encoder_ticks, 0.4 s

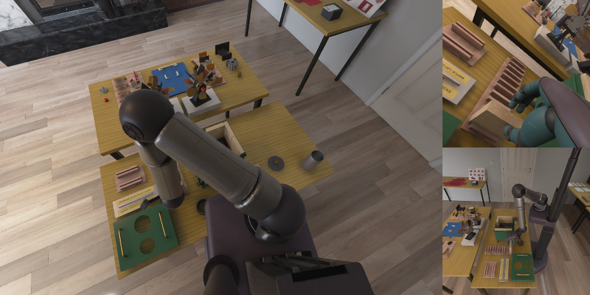R joints -54 62 15 120 54 -47 -12, 276 333 147, 0 0 -100, 96 29 0, 28, tips 15 25 125, 24 68 126, 6 68 125, -10 40 66, -22 39 60. Torso joints 835. Base. Camera 5 147 981, 46 -7 -88, -14 -99 0
1430,2752,2214,3408,2657,1509,1913,28,15,25,125,24,68,126,6,68,125,-10,40,66,-22,39,60,835,0,0,2048

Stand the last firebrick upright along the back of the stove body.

1427,2776,2211,3396,2646,1499,1925,28,15,25,125,24,68,126,6,68,125,-10,40,66,-21,39,60,835,0,0,2048
